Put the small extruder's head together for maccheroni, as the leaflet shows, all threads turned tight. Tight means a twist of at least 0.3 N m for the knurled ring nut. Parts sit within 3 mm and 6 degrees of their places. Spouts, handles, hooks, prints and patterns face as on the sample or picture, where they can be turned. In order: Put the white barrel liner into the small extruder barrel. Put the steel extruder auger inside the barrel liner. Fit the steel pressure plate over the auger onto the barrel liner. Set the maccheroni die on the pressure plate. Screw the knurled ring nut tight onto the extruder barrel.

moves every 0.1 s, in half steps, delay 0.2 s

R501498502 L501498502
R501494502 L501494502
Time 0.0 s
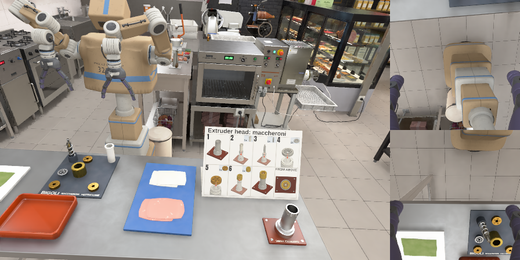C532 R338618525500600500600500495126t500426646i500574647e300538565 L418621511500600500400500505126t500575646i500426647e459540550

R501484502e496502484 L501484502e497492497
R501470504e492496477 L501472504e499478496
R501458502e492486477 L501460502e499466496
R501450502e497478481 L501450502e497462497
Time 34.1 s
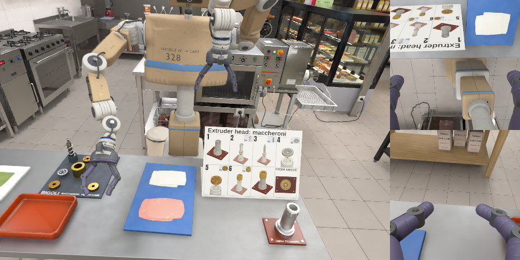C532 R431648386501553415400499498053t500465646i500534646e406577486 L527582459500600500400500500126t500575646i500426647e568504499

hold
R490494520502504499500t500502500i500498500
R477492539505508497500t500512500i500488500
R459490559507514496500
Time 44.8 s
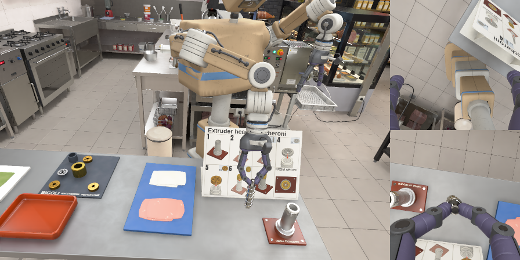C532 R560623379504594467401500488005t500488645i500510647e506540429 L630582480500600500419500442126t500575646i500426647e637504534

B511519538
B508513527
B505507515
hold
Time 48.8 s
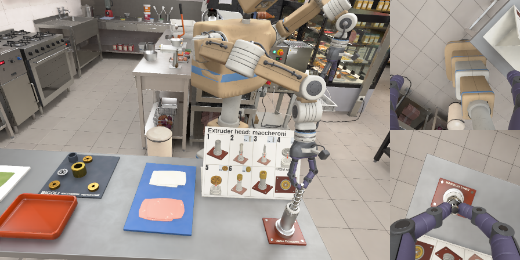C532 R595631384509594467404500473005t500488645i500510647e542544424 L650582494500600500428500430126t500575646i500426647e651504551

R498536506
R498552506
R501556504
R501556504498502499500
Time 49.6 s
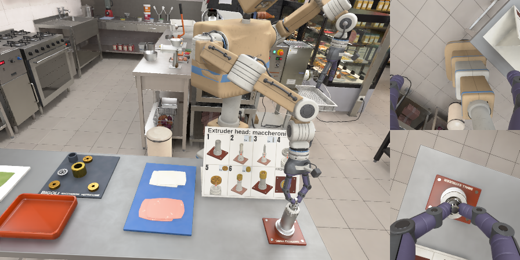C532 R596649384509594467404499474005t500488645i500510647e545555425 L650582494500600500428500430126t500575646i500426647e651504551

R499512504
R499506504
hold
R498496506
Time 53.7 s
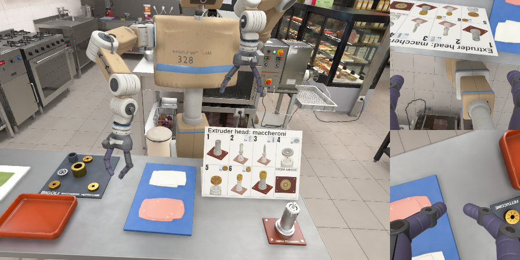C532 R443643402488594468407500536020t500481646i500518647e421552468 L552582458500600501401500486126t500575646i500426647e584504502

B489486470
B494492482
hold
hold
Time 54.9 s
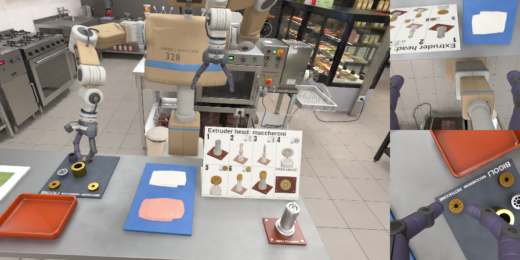C532 R405644424482594471415500552033t500474646i500524647e398552488 L525582459500600500400500502126t500575646i500426647e566504498

R427536548500518500500
R427542546500520500500
R430548543500522500500
R432554544500522500500
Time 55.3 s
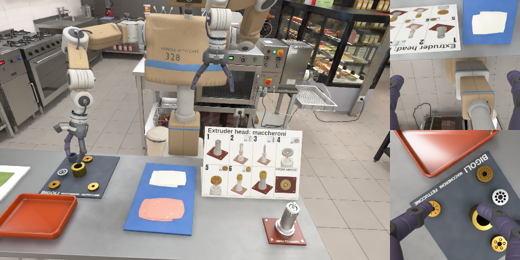C532 R390651433479594473421500562056t500463646i500536647e387556494 L525582459500600500400500502126t500575646i500426647e566504498

R437556541498522499500
R442558538498520499500
R449558534500516500500
R464552525499512502500
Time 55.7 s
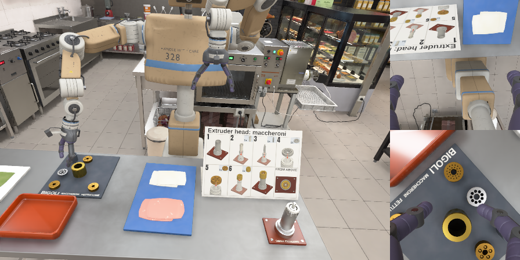C532 R375663441475594477432500574056t500463646i500536647e381563499 L525582459500600500400500502126t500575646i500426647e566504498

R481542516
R494522509500502500500
R499504504500502500500
hold
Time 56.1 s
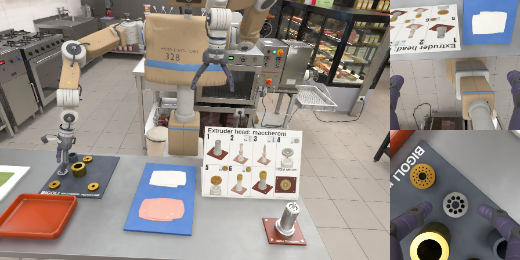C532 R367675446473594479439500579056t500463646i500536647e381571501 L525582459500600500400500502126t500575646i500426647e566504498

hold
hold
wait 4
R503506503
R503516503
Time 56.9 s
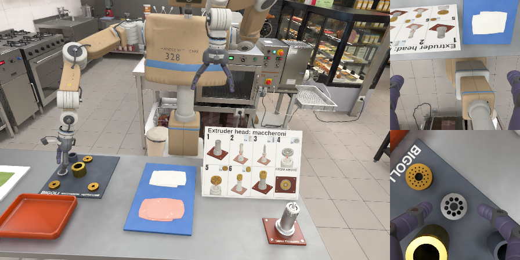C532 R366676446473594480440500580056t500463646i500536647e382571501 L525582459500600500400500502126t500575646i500426647e566504498

R503524503
R503524503
R503522503
R503518503
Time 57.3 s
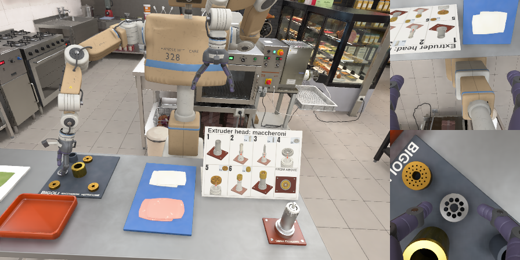C532 R366680446473594480440500580056t500463646i500536647e384574500 L525582459500600500400500502126t500575646i500426647e566504498

R503508503
hold
hold
hold
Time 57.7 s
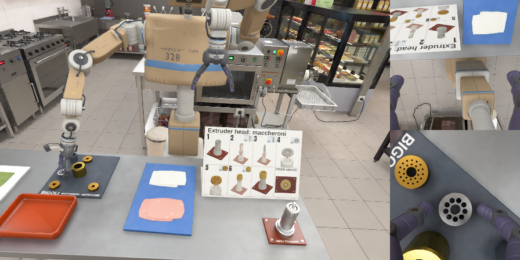C532 R367685446473594480440500580056t500463646i500536647e386578500 L525582459500600500400500502126t500575646i500426647e566504498

Rt500505500i500495500
hold
Rt500505500i500495500
Rt500505500i500495500
Rt500505500i500495500
Rt500506500i500495500
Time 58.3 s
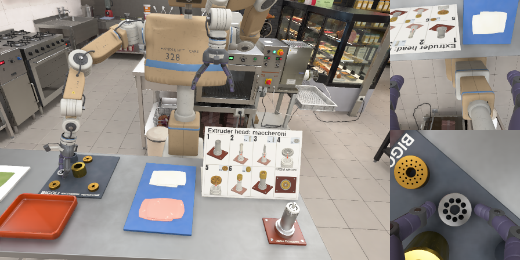C532 R366685446473594480440500580048t500468646i500532647e386578500 L525582459500600500400500502126t500575646i500426647e566504498

Rt500506500i500495500
Rt500501499i500498499
Rt500507498i500488497
Rt500514495i500478492
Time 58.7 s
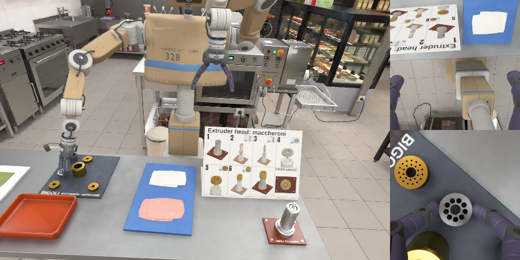C532 R366685446473594480440500580039t500473647i500528647e386578500 L525582459500600500400500502126t500575646i500426647e566504498

Rt500518494i500473490
R503496503t500518494
R503488503t500518494
R501474502
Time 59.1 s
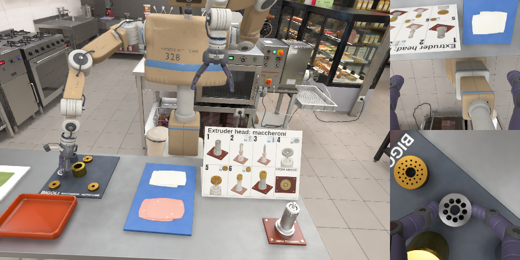C532 R366685446473594480440500580036t500474646i500526646e386578500 L525582459500600500400500502126t500575646i500426647e566504498

R506454500500496500500
R514436495498492499500
R527422491500486500500
R543416481500480500500
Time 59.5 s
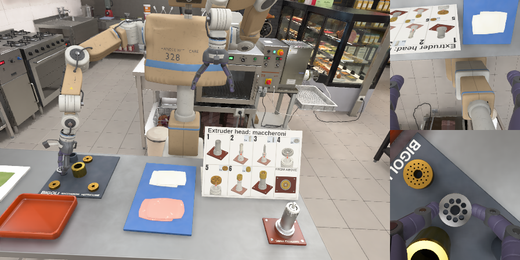C532 R367678446473594479438500579036t500474646i500526646e384574500 L525582459500600500400500502126t500575646i500426647e566504498

R555416472500474500500
R563418467502472501500
R565424466502470501500
R568428463500468500500e525456476
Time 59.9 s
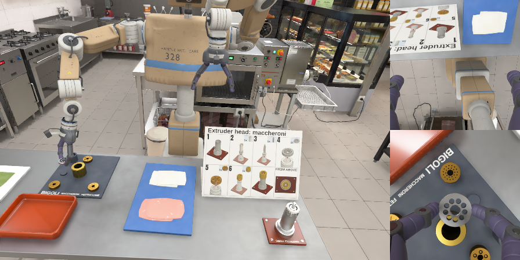C532 R376662441477594474427500568036t500474646i500526646e380563501 L525582459500600500400500502126t500575646i500426647e566504498

R571434461500470500500
R575440460500470500500
R578450459500472500500
R578456457500476500500
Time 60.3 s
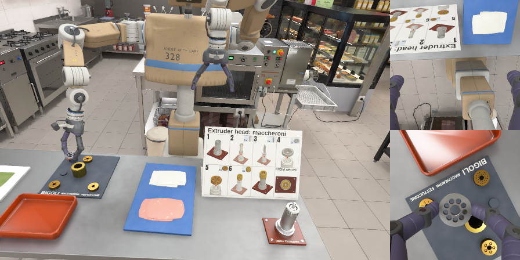C532 R391647432483594470413500549036t500474646i500526646e384553496 L525582459500600500400500502126t500575646i500426647e566504498

R568474463500480500500
R551498474500486500500
R531510486500492500500
R514504495
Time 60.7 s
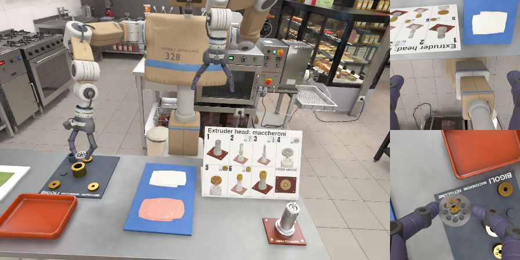C532 R406641423488594468406500534036t500474646i500526646e393549491 L525582459500600500400500502126t500575646i500426647e566504498

R504498501498498499500
hold
hold
B501501502
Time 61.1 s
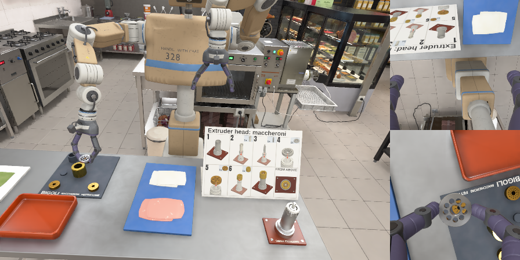C532 R409643421489594467405500531036t500474646i500526646e397551489 L525582459500600500400500502126t500575646i500426647e566504498

B503505510
B507510521
B510516533
B514522544
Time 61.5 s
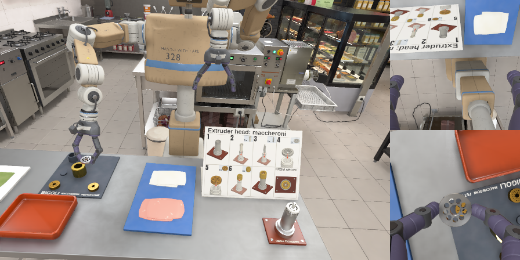C532 R412643419490594467404501529036t500474646i500526646e398551487 L528582459501600500400501500126t500575646i500426647e568504498

B516527553
B518530561
B520535570
R500496506 B522537573
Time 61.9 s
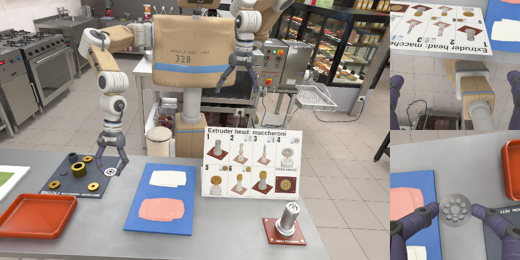C532 R443643402495594466401500516036t500474646i500526646e417551470 L552582458500600501401500487126t500575646i500426647e584504501

B523539578
B523540580
B523540579
B523539578
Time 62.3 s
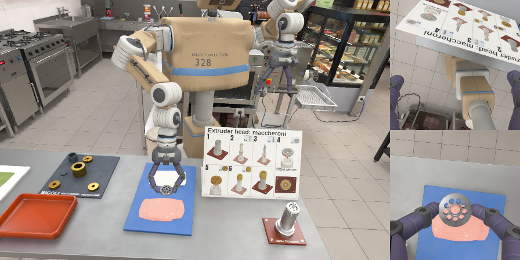C532 R495643384503594466400500493036t500474646i500526646e453551445 L589582463500600500406500465126t500575646i500426647e610504513

B522538575
B520534568
B518531562
B516527555
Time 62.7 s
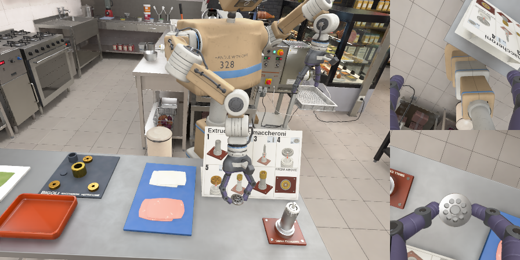C532 R551643379510594467404500471036t500474646i500526646e497551429 L625582477500600500417500445126t500575646i500426647e634504530

B513522544
B511517534
B507511522
B503505511
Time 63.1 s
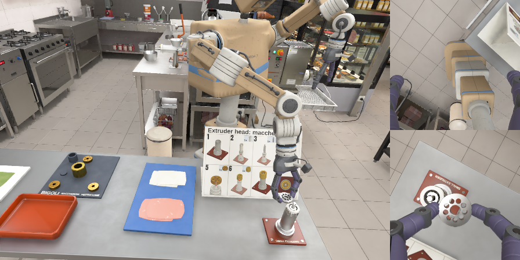C532 R589643383515594469410500457036t500474646i500526646e530551423 L647582491500600500426500433126t500575646i500426647e648504546

hold
hold
hold
hold
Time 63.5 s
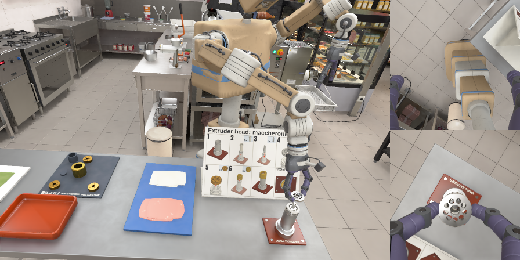C532 R596643384516594469411500454036t500474646i500526646e538551423 L650582494500600500428500430126t500575646i500426647e652504551

hold
hold
hold
hold
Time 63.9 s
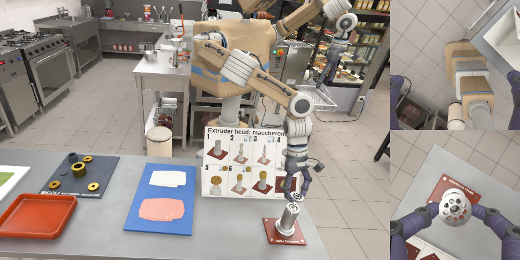C532 R595643384516594469411500454036t500474646i500526646e539551423 L650582494500600500428500430126t500575646i500426647e651504550

R499514504500502500500
R501534504499504502500
R503544505
R501540504500502500500
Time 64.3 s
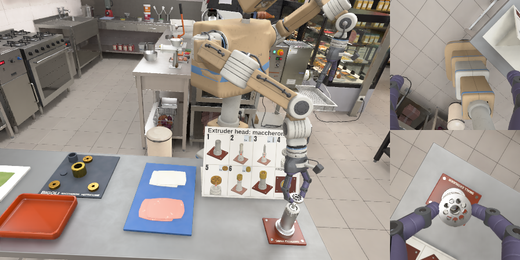C532 R595645384516594469411500455036t500474646i500526646e539552423 L650582494500600500428500430126t500575646i500426647e651504550

R499530504
R499520504
hold
R497498503
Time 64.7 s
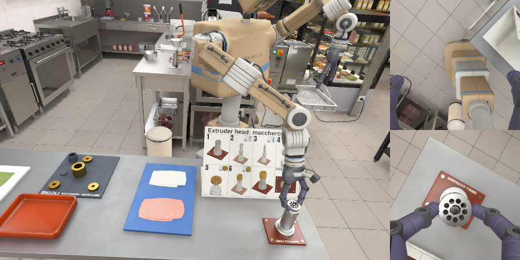C532 R596654384515594469410500456036t500474646i500526646e542558424 L650582494500600500428500430126t500575646i500426647e651504550

hold
hold
R499498504t500514496i500481494
Rt500505499i500493499
Rt500499500i500501500
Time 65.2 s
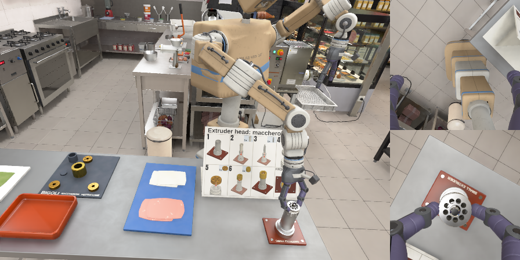C532 R596655384515594469410500456036t500474646i500526646e542559424 L650582494500600500428500430126t500575646i500426647e651504550

Rt500497500i500503500
Rt500495500i500505500
Rt500492500i500507500
hold
Rt500496500i500503500
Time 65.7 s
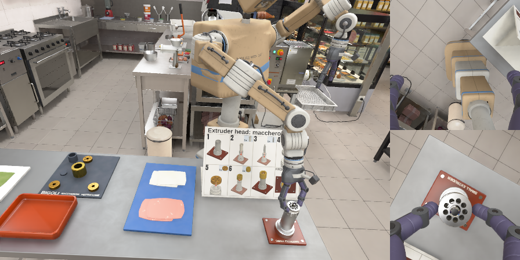C532 R596655384515594469410500456044t500470646i500530646e542559424 L650582494500600500428500430126t500575646i500426647e651504550

R499492504t500499500
R499472504
R499452504
R499440504
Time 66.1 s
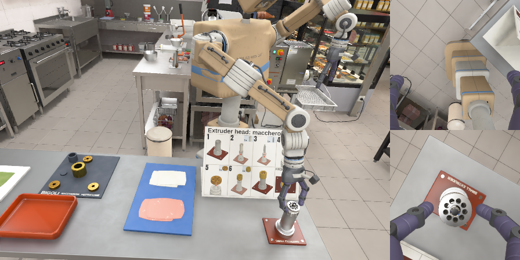C532 R596654384515594469410500456053t500465646i500534646e542559424 L650582494500600500428500430126t500575646i500426647e651504550

R498444506
R499462504
hold
hold
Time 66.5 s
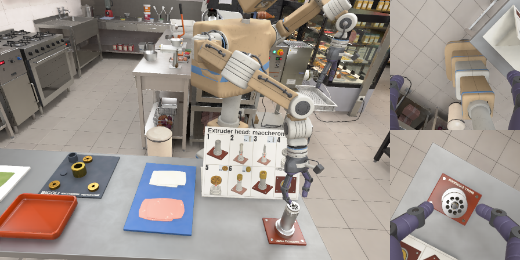C532 R596643384515594469410500456053t500465646i500534646e540552423 L650582494500600500428500430126t500575646i500426647e651504550

hold
hold
hold
B499499498
B497495490
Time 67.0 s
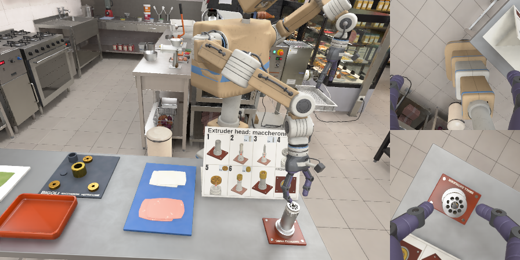C532 R596643384515594469410500456053t500465646i500534646e540551423 L650582494500600500428500430126t500575646i500426647e651504550

B493490478
B489484467
B485479456
B481475446
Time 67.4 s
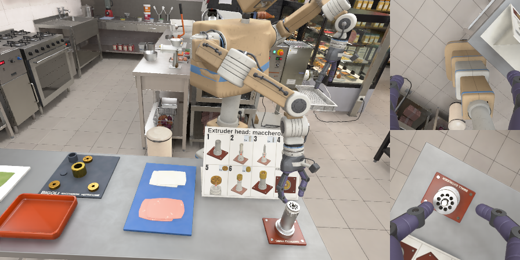C532 R589643383514594469409499459053t500465646i500534646e533551423 L647582491500600500426500433126t500575646i500426647e649504547

B478471438
B476468433
B473465425
B472465423
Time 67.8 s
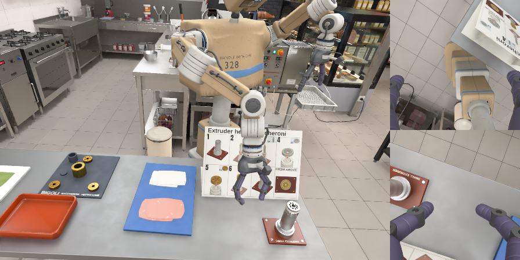C532 R551643379509594467404500473053t500465646i500534646e502551428 L624582477500600500417500445126t500575646i500426647e636504532

B472464421
B472464421
B472464423
B473465425
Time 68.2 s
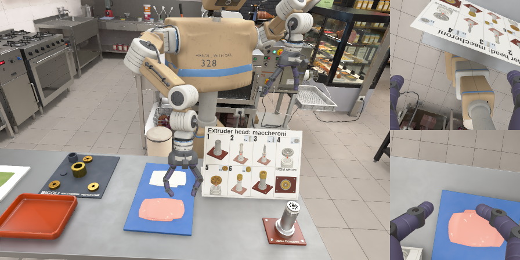C532 R494643385501594466400500496053t500465646i500534646e458551443 L588582463500600501406500465126t500575646i500426647e612504514

B475468431
B477471437
B481475447
B485479455
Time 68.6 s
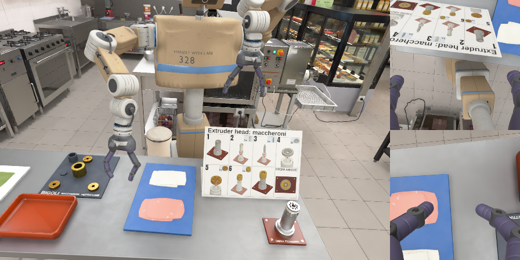C532 R442643402494594467402500518053t500465646i500534646e420551467 L551582458500600501401500487126t500575646i500426647e586504502

B488483465
B493489478
B496495489
hold
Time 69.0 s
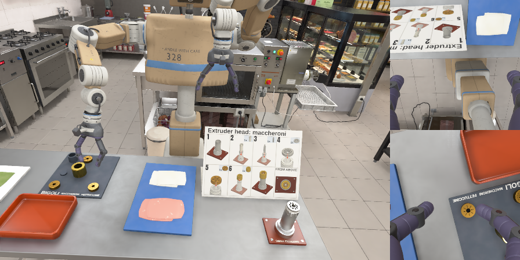C532 R412643419489594468405500531053t500465646i500534646e400551485 L528582459500600500400500501126t500575646i500426647e568504498

hold
hold
hold
hold
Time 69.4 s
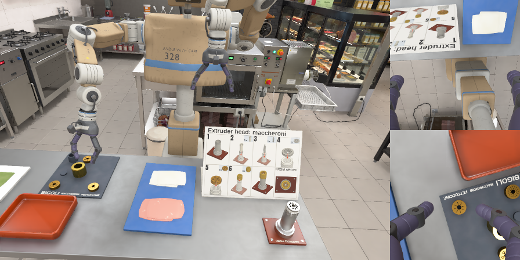C532 R408643421489594468406500533053t500465646i500534646e397551488 L525582459500600500400500502126t500575646i500426647e566504498

hold
hold
hold
R494502521500502500500t500499500i500502500
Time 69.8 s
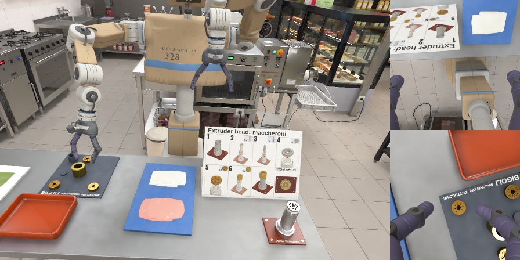C532 R408643421489594468406500533053t500465646i500534646e397551488 L524582459500600500400500502126t500575646i500426647e566504498

R482510545500504500500
R471518569500506500500
R463522581500508500500
R461528589500510500500
